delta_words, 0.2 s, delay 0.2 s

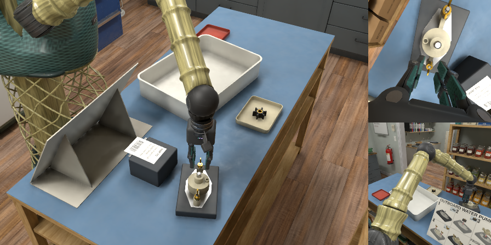R 53 895 836, 1 100 1, -99 0 12, 33. Base. Camera 989, 0 67 75, 100 0 0

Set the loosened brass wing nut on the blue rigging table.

R right 0 tipaway 0 close 33 B500500500
